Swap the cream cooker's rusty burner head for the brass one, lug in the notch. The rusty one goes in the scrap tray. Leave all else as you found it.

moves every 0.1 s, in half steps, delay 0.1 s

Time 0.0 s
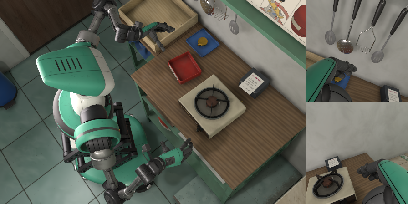C564 R488830365507566575599488501096t515488623i521606624m504606625r487607622l472604602e417874318 L482801479575559470465497406096t515512623i521394624m504394625r487393622l472396602e403806540

hold
R498492499 L498492499e511508496
R498476499e498478499 L496474498501500498500e527520491
R496458498501500498500e494460499 L496456498e538524481
R498446499e493448496 L496446498e540520473
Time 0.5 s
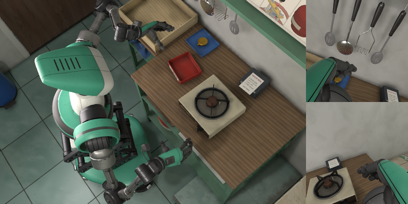C564 R487827365507566575599488501096t515488623i521606624m504606625r487607622l472604602e418873317 L482798479575559470465497406096t515512623i521394624m504394625r487393622l472396602e406808539

R497450501e493446496 L498450499e538520467
R502460501e491452500 L503460499e533524465
R504478502499500502500e488466503 L506478501e524526469
L506496501e513520482
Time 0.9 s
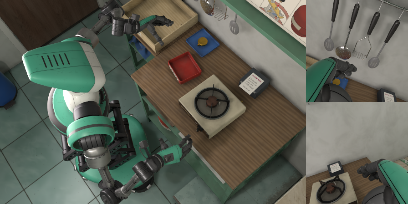C564 R487817365507566575599487501096t515488623i521606624m504606625r487607622l472604602e416862317 L481788479575559470465497406096t515512623i521394624m504394625r487393622l472396602e413812533

R502502501 Le505512494
L502502501500500500500
hold
hold
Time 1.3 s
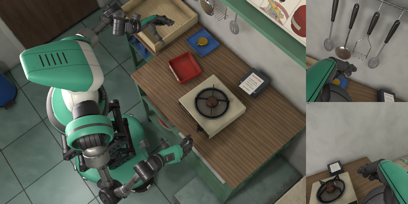C564 R488817365507566575599488502096t515488623i521606624m504606625r487607622l472604602e415860317 L482789479575559470465497406096t515512623i521394624m504394625r487393622l472396602e415815531

hold
Ri499500500m500496500
Ri497500500m500476497r500484501l500495502
Ri496500500m501449480r500456492l502471507
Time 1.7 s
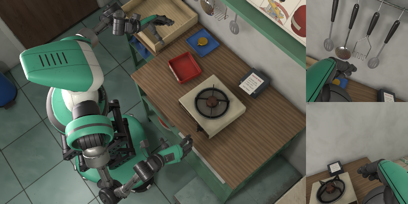C564 R488817365507566575599488502096t515488623i521606624m504604625r487606622l472604602e415860317 L482789479575559470465497406096t515512623i521394624m504394625r487393622l472396602e415815531

Ri495500500m502444456r502437465l506442492
Rm502464456r503451448l507441464
Rm501486472r503477456l505465455
Rr501496478l501492466
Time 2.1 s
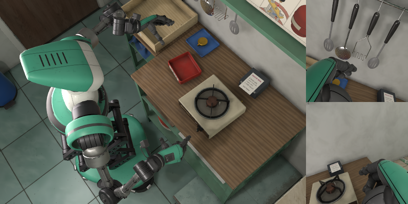C564 R488817365507566575599488502072t515488623i515605624m506545582r490541581l479540585e415860317 L482789479575559470465497406096t515512623i521394624m504394625r487393622l472396602e415815531

Rm500499495l500500485
Rr500500496l501500494
hold
Rr500500498 Li499500500m500504500
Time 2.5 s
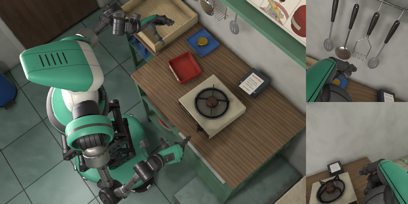C564 R488817365507566575599488502072t515488623i515605624m506544575r490540568l479539560e415860317 L482789479575559470465497406096t515512623i521394624m504394625r487393622l472396602e415815531

Rr500500499 Li498500500m500524497r500516501l500505502
Li496500500m501551480r500544493l502529507
Li495500500m502556456r502563465l506558492
Lm502536456r503550448l507559464
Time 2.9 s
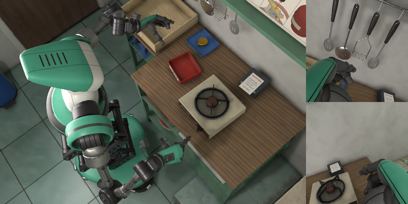C564 R488817365507566575599488502072t515488623i515605624m506544575r490540567l479539560e415860317 L482789479575559470465497406084t515512623i518395624m505432615r487423620l473413608e415815531

Lm501514472r502522456l505535455
Lr501504479l501508466
Lm500501495l500500485
Lr500500498l501500495
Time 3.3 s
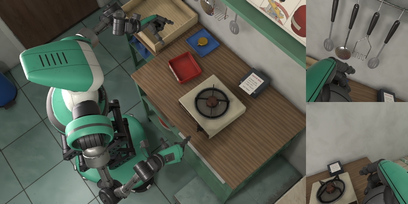C564 R488817365507566575599488502072t515488623i515605624m506544575r490540566l479539560e415860317 L482789479575559470465497406071t515512623i515396624m506457578r490460571l478461564e415815531

Lr500500496l501500497
Lr500500498 B502494493
Lr500500498l500500499 B508481477
Lr500500498 B513467459
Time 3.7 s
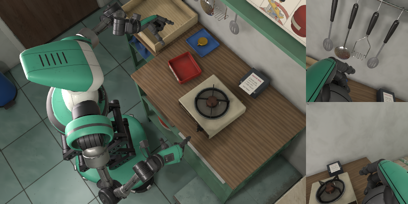C564 R487817364508566574599487500072t515488623i515605624m506544575r490540566l479539560e415860317 L483788478575558469464496407071t515512623i515396624m506456575r490460568l479461560e416815530

B516458450
B515460452
B512471466
hold
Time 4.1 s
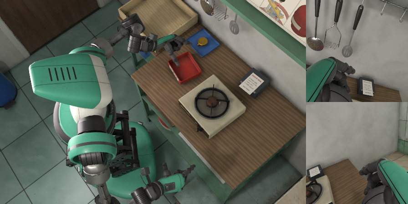C564 R491818334517566573599488487072t515488623i515605624m506544575r490540566l479539560e412860300 L502789447570559460452497412071t515512623i515396624m506456575r490460566l479461559e438815511

hold
hold
hold
hold
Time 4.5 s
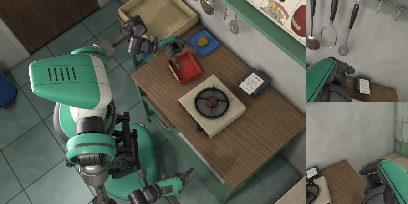C564 R489816335519567572598487487072t515488623i515605624m506544575r490540566l479539560e411860296 L501788448570558459451496413071t515512623i515396624m506456575r490460566l479461559e443815507

hold
hold
R496496505
hold
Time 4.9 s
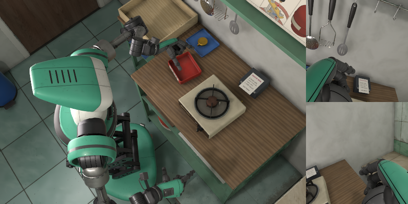C564 R490817332518566573598488486072t515488623i515605624m506544575r490540566l479539560e411860296 L502789446570559459451497413071t515512623i515396624m506456575r490460566l479461559e443815507

hold
hold
hold
hold
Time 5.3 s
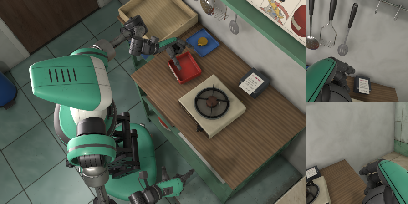C564 R490817333518566573598488486072t515488623i515605624m506544575r490540566l479539560e411860296 L502789446570559459451497413071t515512623i515396624m506456575r490460566l479461559e443815507

hold
hold
hold
hold
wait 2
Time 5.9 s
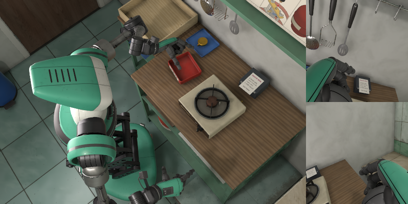C564 R490817333518566573598488486072t515488623i515605624m506544575r490540566l479539560e411860296 L502789446570559459451497413071t515512623i515396624m506456575r490460566l479461559e443815507

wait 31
R504500501i500498501 L502502501i500501500
R524506510t500506502i500488502 L513512506500504500500t500495501i500505501e483500516
R551516524499502502500t500511501i500483501 L527530513502508501500i500505501e465502531
R573532554499502504500t500511501 L538560525502512501500t500495501i500502500e443520543
R583548584501504504500t500512500i500490500 L541588536501516503500t500494501e427540546
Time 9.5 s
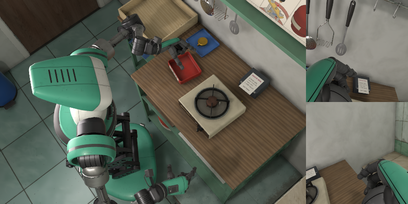C564 R496819336518566572598489486057t515495625i515591626m506544575r490540566l479539560e412859295 L505792448568559457448497414062t515508624i516405627m506456575r490460566l479461559e440815510

R579558610501504504500t500511500i500489500 L537610543501518503500t500495500e409552549
R566564625501504504500t500512500i500487500 L527622546502520501500e395544547
R556564630499504504500t500512500i500490500e556504524 L517628547503520499500e388522545
R551564631499504502500t500511500 L509630547504520501500i500494498e391500540
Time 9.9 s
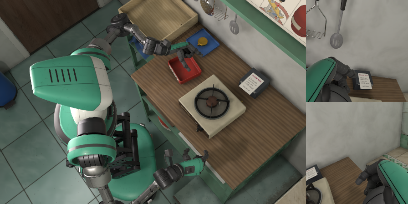C564 R511831358516567572599493484036t515509625i515578625m506544575r490540566l479539560e420856294 L512815456562561450438498421056t515502624i516407627m506456575r490460566l479461559e423824519

R548562628501504503500t500499500i500499500 L505630544504520501500t500493501i500499500m500500499e404484531
R543562624501504504500t500509499i501487498m500500498r500501498l500500499 L505628544502520501500t500501500i500493498
R540560621501504504500t500500499i500499500m500500499r500501500l499500500 L502624540502520501500t500501500i500497498
R540560621501504504500t500504500 L499616537504518501500
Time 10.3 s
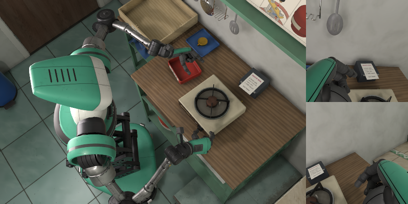C564 R520844382516568572598496482025t515517624i516570625m506544574r490540566l479539559e433860304 L514841465554563443428499431055t515500625i516405627m506456574r490460566l479461559e404822526

R541558617501504504500t500501500m500500501r500500501l500500501 L495598530504516501500
R541556611 L495578524502512501500
R535554597499504502500l501500500 L491554514500508500500
R525552581499504502500 L489534507502506501500t500497501i500495499
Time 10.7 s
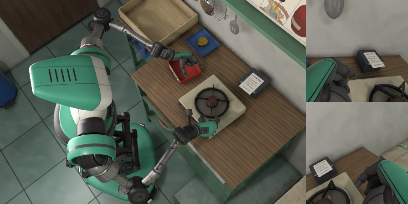C564 R529856405515568572598498480025t515519624i515574625m506544574r490540566l479539560e442864321 L513860470547564439421500439056t515502624i516407627m506456574r490460566l479461559e397821527

R512544556 L491516501t500486502i500505501m500500498r500499498l500500498
R503532537501502503500 Lt501476501i500516502m500500497r500500497
R501518517 Lt501470498i501526501m500500497r500500497l501500497
L500498500t501477497i501523500m500500497r500500497l501499497
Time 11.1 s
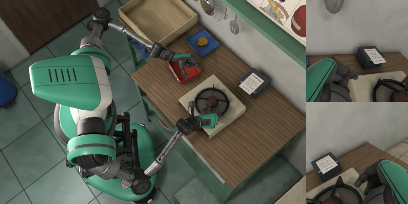C564 R531864415515568572598500479024t515519624i515574625m506544574r490540566l479539560e444866331 L511863471546565439420500440035t516486626i516416629m506456572r490460564l479461558e396820527

R500500500 Lt499522499i499483497m500500502r500500502l500500502
Lm500501503r500500502
Li499476497l500500503
Lm500500502r500500502
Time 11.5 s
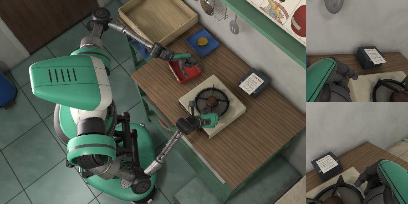C564 R531864416515568572598501478024t515519624i515574625m506544574r490540566l479539560e443867332 L511863471546565439420500440050t515497626i515408627m506457573r490460565l479461559e396820527

R501506509496500499500t500504500i500495500 Ll500500501
R502518521491500501500
R501528536487500502500t500504500
R503532543484500503500t500504500i500495500
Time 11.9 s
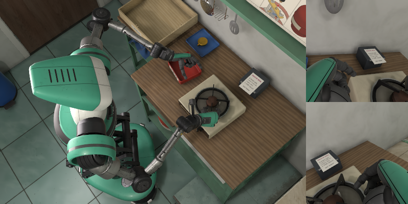C564 R531866418515571569598500479019t515522624i516570625m506544574r490540566l479539560e444867334 L511863471546565439420500440058t515503625i515404626m506457574r490460566l478461560e396820527

R503534543484500503500i499495500e523488528
R503534539489500503500t499503500i499495500e527484515
R504534528493500502500t500503500i500495500e521486507
R503528518t500504500i501494500
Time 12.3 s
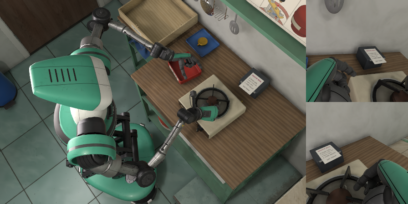C564 R532874426513577562598500479014t515526624i515565626m506544574r490540566l479539560e448865339 L511863471546565439420500440058t515503625i515404626m506457574r490460566l478461560e396820527

R501516511t500504500i501494500
Rt500504500i501494500
Rt499504500i500494500
Rt500504500i501494500
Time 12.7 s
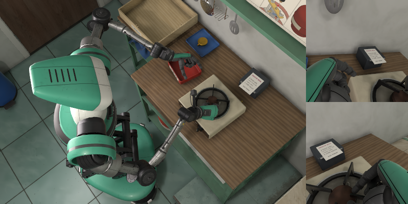C564 R532877428513578562598500479006t515530624i516558626m506544574r490540566l479539560e449864341 L511863471546565439420500440058t515503625i515404626m506457574r490460566l478461560e396820527

Rt500504500i501494500
Rt500504500i500496499
Rt500504500i500499499
Rt500504500
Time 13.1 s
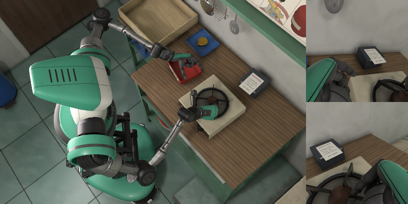C564 R533877428513577562598500479000t515535624i516553626m506544574r490540566l479539560e449864341 L511863471546565439420500440058t515503625i515404626m506457574r490460566l478461560e396820527

Rt500504500
Rt500501500
Rt501508497i502491497m500500499r500500498l500500499
Rt502516494i503482493m500500497r500500497l500500497
Rt502521491i504478490
Rm500500497r500500497l501500497
Rt502521491m500500497r500500497l501501497
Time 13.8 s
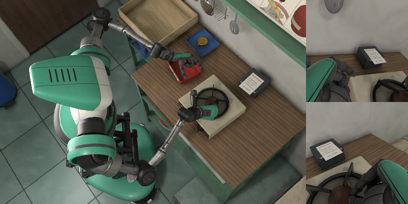C564 R532877428513578562598501479000t515538624i517552625m506544572r490540564l479539557e449864340 L511863471546565439420500440058t515503625i515404626m506457574r490460566l478461560e396820527

Rm500500497
Rm500500497r500500497l500500498
Rm500500497l500500498
R500496500m500500497r499500497l500500498
R501476498503500499500
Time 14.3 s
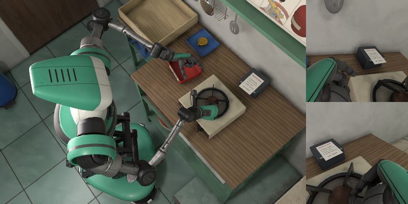C564 R532877428513578562598500479000t515539624i517552625m506544567r491540560l479540553e449864341 L511863471546565439420500440058t515503625i515404626m506457574r490460566l478461560e396820527

R499454496506500500500m500500497r500501498l500501498 L501500496
R504436487509500499500 L506504481499490502500
R510436476509500499500 L512508462501480503500
R526452450t504521491m500501498r499501499l500501499 L518512443503472503500e551580470
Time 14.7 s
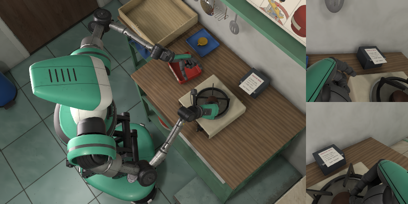C564 R533868427514575565598501478000t514539624i517552625m506544564r490541557l479541551e450863340 L512864469548565441422499437058t515503625i515404626m506457574r490460566l478461560e397822527

R538476426 L521514433505466504500
R549492409e507484444 L523516427505462506500
R553500403r500501499e505482443 L523516427505462506500
R554504401 L524514430505464506500
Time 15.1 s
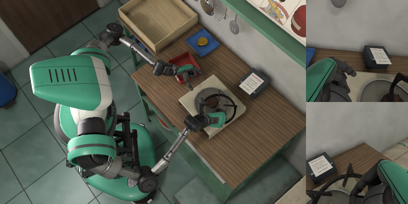C564 R541864412514574566598501478000t514539624i517552625m506545563r490542557l478541551e452861333 L517867456558568455439499420058t515503625i515404626m506457574r490460566l478461560e409840518

R553510403 L522512436505466504500
R553520405 L516510448503472503500
R551528405 L509508463501480503500
R550534407 L504504480
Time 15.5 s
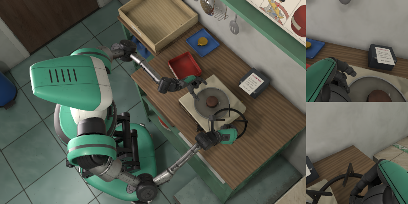C564 R552867393514574566598501479000t514539624i517552625m506545563r490542556l478542551e452857323 L521869445564570470458499409058t515503625i515404626m506457574r490460566l478461560e424854501

R546540412
R540556426
R530576442500500500500 L499500502
R516588467
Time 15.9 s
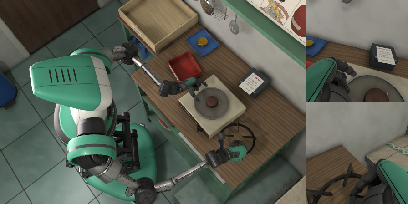C564 R561877376514574566598501479000t514539624i517552625m506545563r490542556l478542551e452855318 L522870443565571471460499408058t515503625i515404626m506457574r490460566l478461560e427855497

R505588489
R497578501
R497562503
R497544503
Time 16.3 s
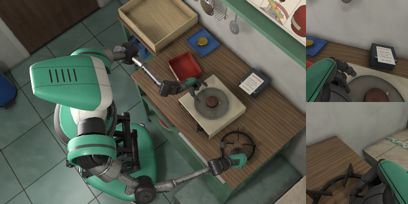C564 R562893373514574566598501479000t514539624i517552625m506545563r490542556l478542551e451857321 L522870443565571471460499408058t515503625i515404626m506457574r490460566l478461560e427855497

R497530501
R498514499
hold
hold
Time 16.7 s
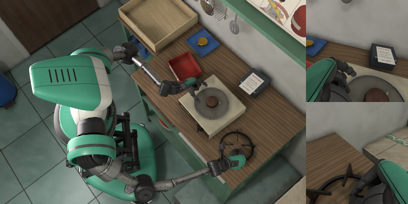C564 R562898374514573566598500478000t515539624i517552625m506545563r490542556l478542551e450859322 L521869443565570471460499408058t515503625i515404626m506457574r490460566l478461560e427855497

hold
R500500500500500500500
hold
hold
R500500500
R500498500
hold
hold
Rt504520492i504479490r500501500
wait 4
Rt503517494i503483493 L514510494502498501500t500499500i500502500
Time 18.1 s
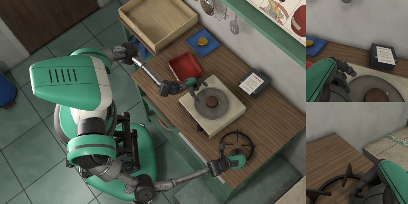C564 R562898374514574566598500478000t515539624i517552625m506545563r490543556l478542551e450859322 L522870443565571471460499408058t515503625i515404626m506457574r490460566l478461560e427855497

Rt501506498i501493498 L529522486503498503500t500496500i500504500
R500500500t500499500i500501500 L539530481505500506500i500504500
Rt500499500 L540532479505500506500t500496500i500504500
Rt500499500i500502500 L539534481503500503500t500497500i500504500
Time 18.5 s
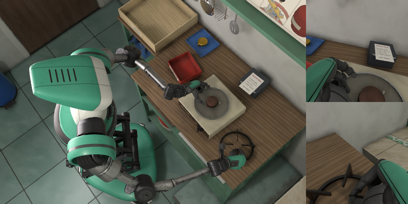C564 R562898374515573566598500478000t515537624i517553625m506545562r490543556l478542551e450859322 L527874441563573473460500408052t515499625i515408626m506457574r490460566l478461560e430856493

Rt500498500i500502500 L534536483503500503500t500497500i500504500
Rt500495500i499506500m500500501r500499501l500500501 L524530491t500497500i500504500
Rt501489500i499513500m500499505r500498503l500499503 L513524493t500497500i500504500
Rt501489500i499514500m500499504r500497505l501497504 L505514497t500497500i500504500
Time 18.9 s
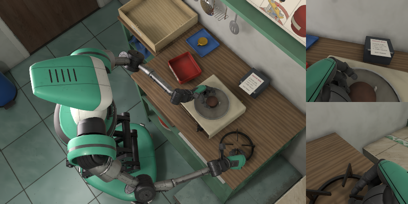C564 R562898374515573566598500478002t515534624i516556625m506545563r490543557l478541551e450859322 L534881438561575475461501408047t515496625i515413626m506457574r490460566l478461560e434858487

Rm500499507r500498506l501498505 Lt500497500i500504500
Ri499505500r500500504l500499503 Lt500497500i500504500
Rr500500504l500500502 Lt500497500i500504500
Rm500501503r500500502l500500502 Lt500497500i500505500
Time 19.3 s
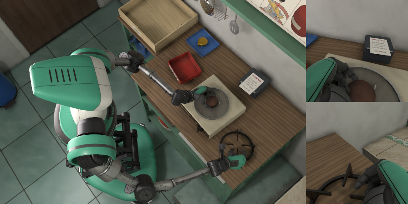C564 R562898374515573566598500478017t515524624i515569625m506543570r490541563l478539556e450859322 L534882438562575474460501408041t515493625i515418626m506457574r490460566l478461560e434858486

Rm500500502r500500502 Lt500497500i500505500
Rm500500502r500500502l501500502 Lt500497500i500501500
Rm500500502 Lt500500499i500501500
Rm500500502l500500502 Lt500492500i500509499m500500499r500499498l501500499
Rl500500501 Lt501483498i501519497m500500497r500500497l501500497
Lt501477497i502524495
Lm500500497r500500497
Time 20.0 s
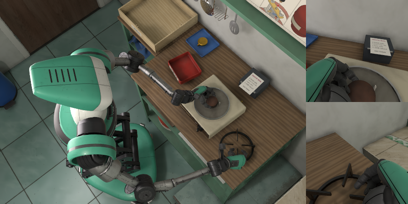C564 R562898374515573566598500478017t515524624i515570625m506543574r490540566l478539559e450859322 L534882438562575474460501408036t515489624i515422625m506457573r490460565l479461559e434858486

Lt502475496i503525494m500500497r500500497l501500497
Lm500500497r500500497
Lm500500497r500500497
Lt501476496m500500497r500500497l500500498
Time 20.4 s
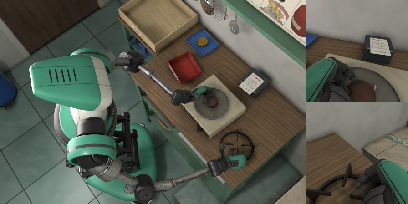C564 R562898374515574566598500478017t515524624i515570625m506543574r490540566l479539559e450859322 L534882438562575474460501408034t515489624i515422625m506457568r490460560l479461555e434858486

L500490500e505492504
L499470502m500500497r500499498l500500498e510488507
Rr499500501 L496456511500498500500
L487462529
L477474554500496500500i502524495m500499498r499499499l500499499
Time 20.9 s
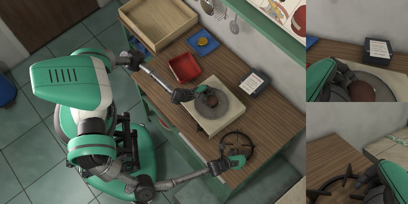C564 R562898374515574566598500478017t515524624i515570625m506543574r490540566l479539559e450859322 L534878438562575475461501408034t514489624i515423625m506456565r491460558l479461553e435856487

L465488579500494500500
L458496596500492500500e444484571
Rr501500500 L453500603500492500500m500499499r500499499l500499499e437476575
L454502601500492500500e434470572
